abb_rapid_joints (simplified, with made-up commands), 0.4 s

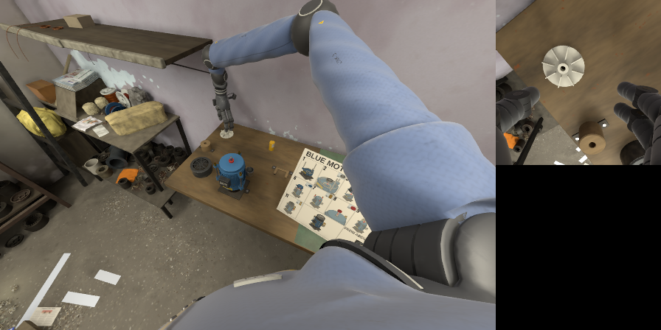R joints 103 19 -124 66 -67 23 -50, 970 -184 115, 0 1 -100, -99 -14 0, 99, tips 0 -62 177, 15 60 178, -15 60 178. Torso joints 746. Base. Head -20 49. Camera 132 -31 708, 61 -22 -76, -34 -94 0
MoveAbsJ [103.3,19.1,-123.7,66.5,-66.9,23.3,-49.9], v10, fine, tool0;
g_MoveTo 99.4;
Set_thumb [0.0,-62.0,176.8];
Set_index [15.2,59.8,178.1];
Set_middle [-15.2,60.0,178.1];
Set_torso [746.0];
Set_base [0.0,0.0,0.0];
Set_head [-19.7,49.0];

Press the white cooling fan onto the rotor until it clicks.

MoveAbsJ [99.7,16.5,-124.6,58.9,-65.6,23.6,-50.5], v150, fine, tool0;
g_MoveTo 99.3;
Set_thumb [0.0,-61.7,176.8];
Set_index [15.2,60.2,178.1];
Set_middle [-15.2,60.6,178.1];
Set_head [-19.7,48.9];
